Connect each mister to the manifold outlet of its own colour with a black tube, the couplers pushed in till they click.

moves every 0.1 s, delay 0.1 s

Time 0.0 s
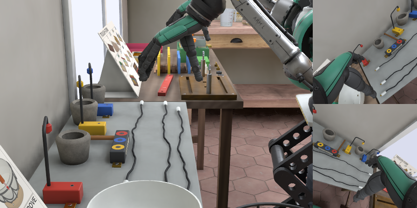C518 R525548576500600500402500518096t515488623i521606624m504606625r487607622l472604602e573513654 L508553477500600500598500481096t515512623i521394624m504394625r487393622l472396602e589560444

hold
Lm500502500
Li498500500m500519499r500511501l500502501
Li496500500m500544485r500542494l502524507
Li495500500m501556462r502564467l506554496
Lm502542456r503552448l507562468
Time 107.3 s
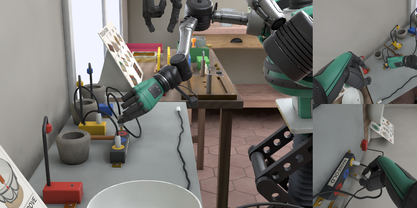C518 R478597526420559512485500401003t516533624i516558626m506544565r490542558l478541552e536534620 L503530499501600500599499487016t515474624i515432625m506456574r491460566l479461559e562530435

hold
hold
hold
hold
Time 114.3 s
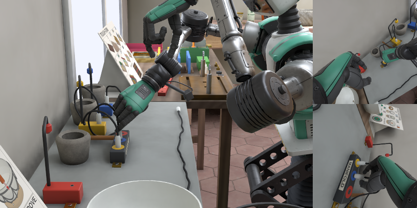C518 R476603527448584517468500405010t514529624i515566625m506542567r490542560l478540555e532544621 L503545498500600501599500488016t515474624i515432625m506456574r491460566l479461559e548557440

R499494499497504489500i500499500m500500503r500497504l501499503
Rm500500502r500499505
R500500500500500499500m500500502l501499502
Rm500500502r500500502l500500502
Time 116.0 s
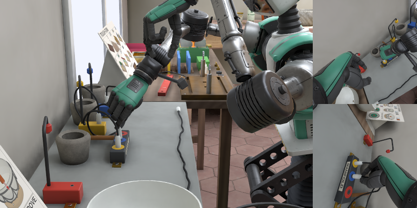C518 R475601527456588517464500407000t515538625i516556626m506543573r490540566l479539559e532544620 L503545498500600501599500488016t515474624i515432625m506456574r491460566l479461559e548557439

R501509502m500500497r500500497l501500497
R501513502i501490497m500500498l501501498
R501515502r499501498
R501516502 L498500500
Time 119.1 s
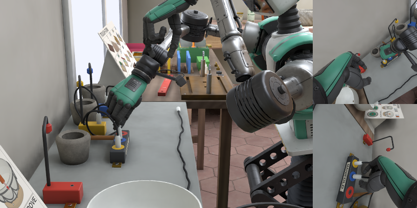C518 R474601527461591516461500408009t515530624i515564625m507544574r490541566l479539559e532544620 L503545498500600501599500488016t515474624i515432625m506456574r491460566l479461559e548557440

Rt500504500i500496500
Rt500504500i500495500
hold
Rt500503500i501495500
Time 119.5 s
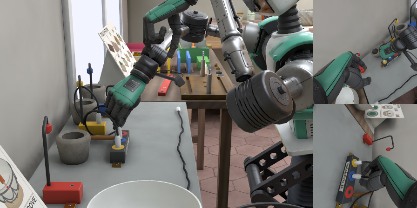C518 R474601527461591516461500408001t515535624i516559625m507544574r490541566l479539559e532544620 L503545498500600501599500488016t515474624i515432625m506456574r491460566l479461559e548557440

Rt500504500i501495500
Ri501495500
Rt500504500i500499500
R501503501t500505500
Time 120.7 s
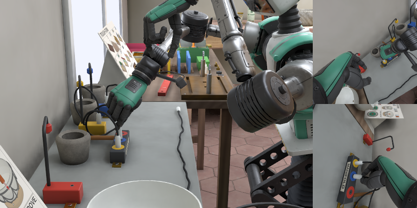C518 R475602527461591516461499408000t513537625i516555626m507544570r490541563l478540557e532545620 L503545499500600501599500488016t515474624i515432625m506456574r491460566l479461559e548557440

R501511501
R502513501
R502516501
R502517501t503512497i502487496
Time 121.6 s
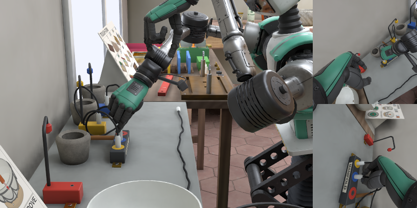C518 R476604527460590515461499408000t511539624i516557627m507544568r490541561l479540556e532545620 L504545498500600501599500488016t515474624i515432625m506456574r491460566l479461559e548557440

R500512502t505516494i504479492
R500508502t505517494i504478492m500500499r500501499l500500499
R500504501t505519494i504477491r500500499l500500499
R501501500t504513496i501482493
R500497501t504509498i501487496
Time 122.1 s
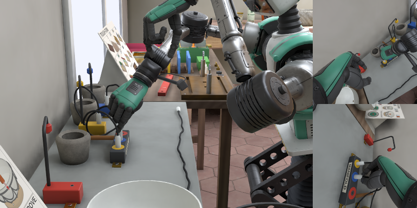C518 R476603527461591516461500408000t512539624i517557627m507544568r490541560l478540554e532545620 L503545498500600501599500488016t515474624i515432625m506456574r491460566l479461559e548557440

R500497501m500500501r499500501l500500501
hold
hold
Rm500500502r500500501l501500501
hold
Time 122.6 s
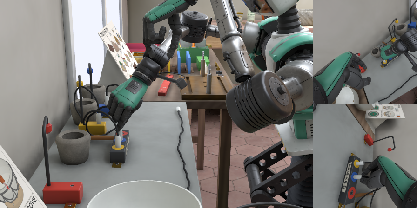C518 R475603527461591516461500408000t513538625i516556627m507544570r490541562l479540556e532545620 L503545498500600501599500488016t515474624i515432625m506456574r491460566l479461559e548557440

Rt502504498i501493498m500500502r500500502l501500501
Rt502495499i500504499m500500503r500499503l500500502
Rt501489500i499511499m500500504r500498503
Rt501488500i499512498r500499503l500500502
Ri499510499
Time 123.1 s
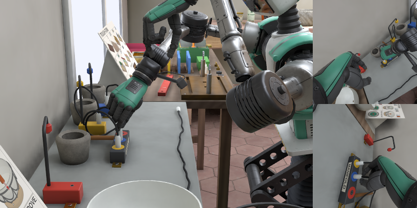C518 R476602527461591516461500408009t515529625i515564626m507544574r490540565l478540558e532545620 L503545499500600501599500488016t515474624i515432625m506456574r491460566l479461559e548557440

Rt500496500i499504500
Rl500499501
R502499499
R511492495
R521484491
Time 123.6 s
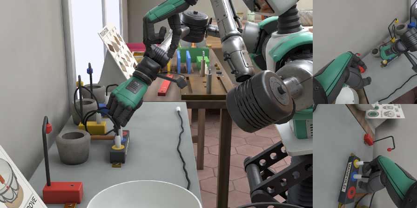C518 R476602527462591516461500408016t515525625i515568626m507544574r490540566l478539559e532544620 L503545498500600501599500488016t515474624i515432625m506456574r491460566l479461559e548557440

R529474485499501500500
R534466482498503499500
R533461480495505496500
R530459479493508494500
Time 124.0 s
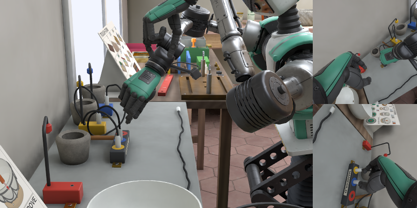C518 R488591521463592515459499409016t515525625i515568626m507544574r490540566l478539559e534537618 L503545498500600501599500488016t515474624i515432625m506456574r491460566l479461559e548557440

R527458479491509494500
R527456479491510494500
R527456479491510494500
R526458480491510494500
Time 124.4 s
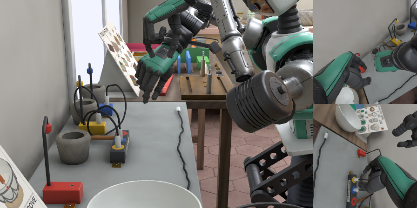C518 R500573511472596508446492416016t515525625i515568626m507544574r490540566l478539559e536529612 L503545498500600501599500488016t515474624i515432625m506456574r491460566l479461559e548557440

R521466483493508495500
R515475488495505496500
R509486493497502498500i500499500
Lt505495500
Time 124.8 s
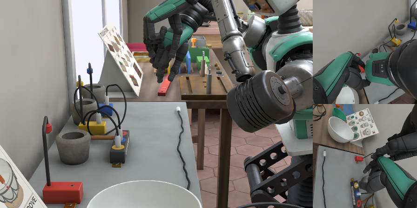C518 R507561505479598502437488423016t515525625i515568626m507544574r490540566l478539559e538525609 L503544498500600501599500487020t511479625i515432625m506456574r491460566l479461559e548557440

hold
Lt507492500
Ri501500500 Lt507491499 B500501501
Lt508491499 B500507509
Lt508491499 B501519525
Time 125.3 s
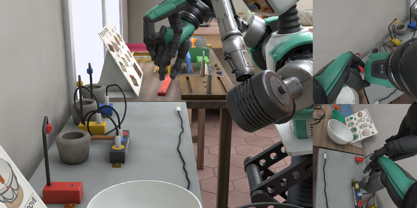C518 R508561505480598501437488424015t515525625i515568626m507544574r490540566l478539559e537525607 L503544498501600501599500487019t512478625i515432625m506456574r491460566l479461559e549557438

Lt508491499 B501533542
Lt508490499 B501544555
B500549561
Ri499500499 Lt508490499 B500547560
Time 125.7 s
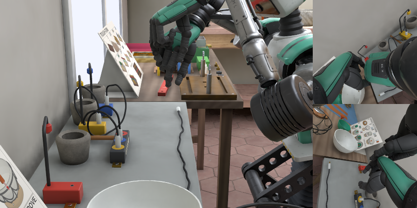C518 R512561478481598498447487416015t515525625i516568626m507544574r490540566l478539559e528526580 L509544470501600500600499500018t513477624i515432625m506456574r491460566l479461559e564557414

Lt508489499 B501540552
R505495503500499502500 Lt508489498 B501529538
R503496503 B500516521
Lt508489498
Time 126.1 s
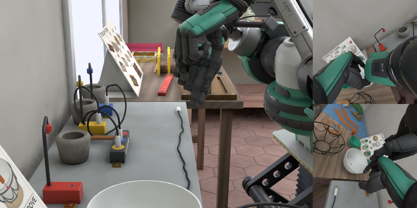C518 R522561448481598496458488410015t515525625i515567625m507544574r490540566l478539559e524525557 L520544440500600501599500513017t514475624i515432625m506456574r491460566l479461559e579557396

hold
Ri500501501
Lt509489498
hold
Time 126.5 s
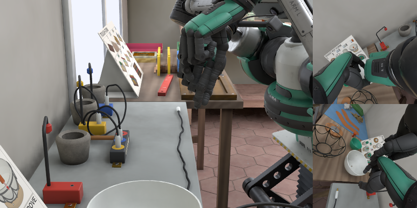C518 R522560450481598495458487410015t515525625i515568625m507544574r490540566l478539559e524526557 L520544442500600501599500514016t514475624i515432625m506456574r491460566l479461559e579557396

hold
hold
hold
Ri501499500
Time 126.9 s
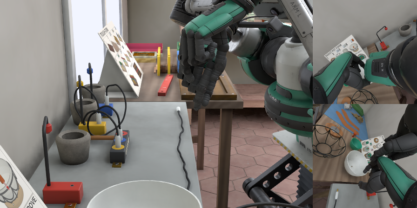C518 R523561449481598495458487410016t515525625i515569626m507544574r490540566l478539559e524526557 L521544441500600501599500514016t514475624i515432625m506456574r491460566l479461559e579557396

hold
R504499498501499502500 L498500502
R503503502499502500500 L498493502t509489498e497491502
R502509507496505498500i500499500 L497485502499499500500e497484502
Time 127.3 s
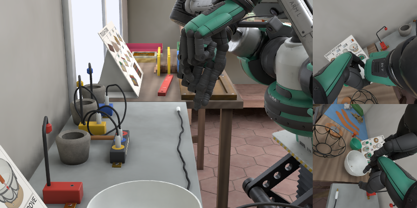C518 R523561449482598495457487411015t515525625i515568626m507544574r490540566l478539559e524526558 L521544441501600501599499514016t515475624i515432625m506456574r491460566l479461559e579556396

R500517512494509496500 L496474502e496474504
R498523516493512495500 L496468502499498500500t506489498e495470505
R496523517493514494500e497503511 L497472501t500498500e497474505
R496521517492514493500e493510518 L499481500t494507502e500483503
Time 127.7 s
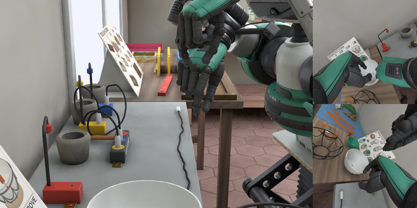C518 R523567454488598486444482419015t515525625i515567626m507544574r490540566l478539559e522528565 L519534441501600499599499515006t523464623i515432625m506456574r491460566l479461559e578545398

R496521517491514493500i499500500 L500491499t493509502e501493501
R496520517491514493500 L500496500t494508501
R497522517491514492500
R497521516491514492500
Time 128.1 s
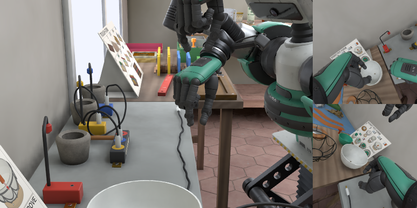C518 R522576460494597476427480435015t515525625i515567626m507544574r490540566l478539559e518533572 L519530441501600499599499516014t516473625i515432625m506456574r491460566l479461559e578543398

R497522516491515492500
R497522515491515493500
R498523513491514493500 L500500500
R497524512491514492500
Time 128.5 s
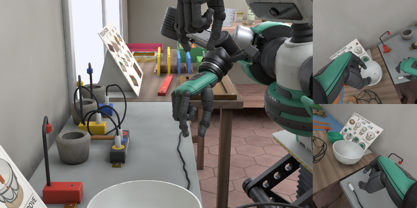C518 R521585466499593463413481455015t515525625i515568626m507544574r490540566l478539559e516540578 L519530441501600499599499516016t515474625i515432625m506456574r491460566l479461559e578543398

R497525510491514492500
R498526507491514492500
R499525502491514492500
R499525498491514492500
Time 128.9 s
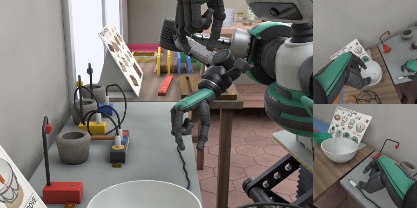C518 R520595469501587451404487475015t515525625i515568626m507544574r490540566l478539559e515549579 L519530441501600499599499516016t515474625i515432625m506456574r491460566l479461559e578543398

R499525494491514493500
R500524492491514493500
R500519492493512494500
R500513494495508496500
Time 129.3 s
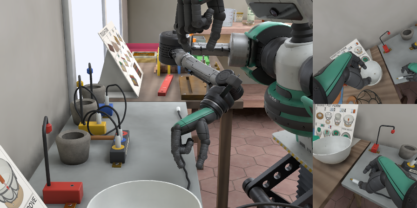C518 R520604466499580441400496496015t515525625i515568626m507544574r490540566l478539559e514559574 L519530441501600499599499516016t515474625i515432625m506456574r491460566l479461559e578543398

R500507497497504498500
hold
hold
R500501500
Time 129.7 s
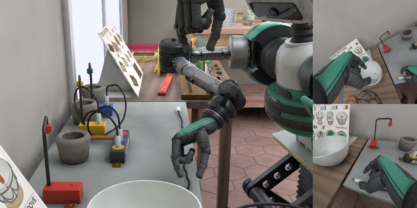C518 R520607465498578438400498501015t515525625i515568626m507544574r490540566l478539559e514561573 L519530441501600499599499516016t515474625i515432625m506456574r491460566l479461559e578543398

R499509494500499499500
R498518488
R498523488500499499500
R499523492
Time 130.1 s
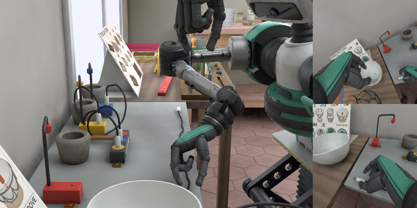C518 R519613461500578438400500500015t515525625i515568626m507544574r490540566l478539559e514564570 L519530441501600499599499516016t515474625i515432625m506456574r491460566l479461559e578543398

R499517497
R500510500
hold
hold
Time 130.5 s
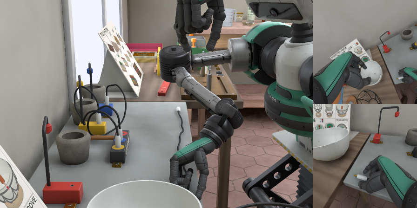C518 R519618461500578438400500500015t515525625i515568626m507544574r490540566l478539559e514567569 L519530441501600499599499516016t515474625i515432625m506456574r491460566l479461559e578543398

hold
Rt501506500i501494500
hold
Rt500506500i501493500
R500500500t500505500i501494500
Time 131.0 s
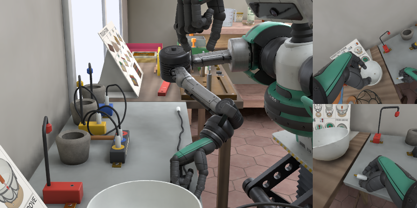C518 R519618461500578438400500500007t515531625i516562626m507544574r490540566l478539559e514567569 L519530441501600499599499516016t515474625i515432625m506456574r491460566l479461559e578543398

Rt499505500i500494500
Rt500505500i501494500
Rt500504498i500495498
Rt501509497i502490496m500500498r500501498l501500498
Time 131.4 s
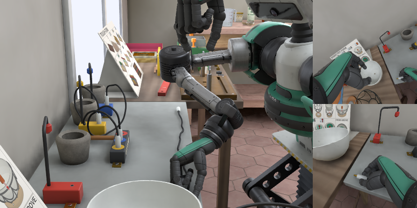C518 R519618461500578438400500500003t515533625i516559627m507544574r490540566l478539559e514567569 L519530441501600499599499516016t515474625i515432625m506456574r491460566l479461559e578543398

Rt501514495i502485494m500500497r500500497
Rt501515495m500500497l501501497
Rt501516495m500500497r500500497
Rm500500497r500500497l501501498
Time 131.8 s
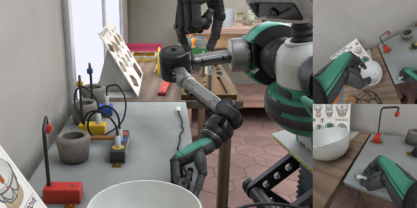C518 R519618461500578438400500500002t515534624i516557626m507544570r490540562l479540556e514567569 L519530441501600499599499516016t515474625i515432625m506456574r491460566l479461559e578543398

Rt502515495m500500497l500500498
Rm500500497r500500497l500500498
hold
R498497500m500500497r500501497l500501498
R495493500
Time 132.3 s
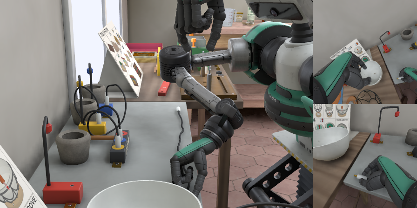C518 R519618461500578438400500500002t515534624i516557626m507544567r490540559l479540554e514566569 L519530441501600499599499516016t515474625i515432625m506456574r491460566l479461559e578543398

R487485500501499501500m500500497r500501498l500501498
R478475500503498502500
R474471499506496504500
R478475499510493507500m500501498r500501499l500501499
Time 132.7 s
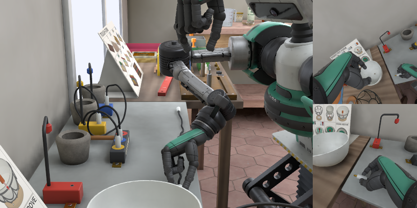C518 R512611461499580440400498498002t515534624i516557626m507544564r490541557l478541552e514563571 L519530441501600499599499516016t515474625i515432625m506456574r491460566l479461559e578543398

R482480498513492509500
R484482497514491509500
R484483497514491509500r499501499
R484484498515491509500
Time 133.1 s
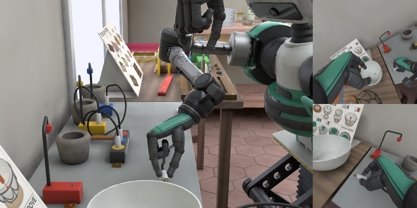C518 R504603460496589455402487485002t515534624i516557626m507545563r490542556l478542551e514553569 L519530441501600499599499516016t515474625i515432625m506456574r491460566l479461559e578543398

R484484499515491509500
R484484498514491509500
R484485498514491510500
R483486497514492510500
